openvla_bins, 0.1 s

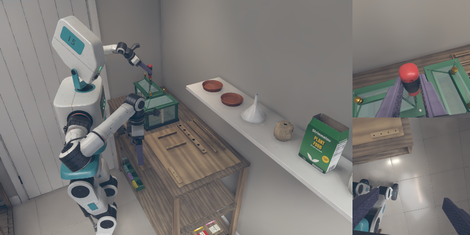R -161 154 1232, 0 83 56, 15 55 -82, 128. L -189 -328 1937, 63 46 63, 38 53 -76, 32. Base. Camera 1159, 0 -83 -56

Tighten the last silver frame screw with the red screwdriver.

128 128 128 128 128 128 255 123 133 127 129 112 114 0 128 128 128
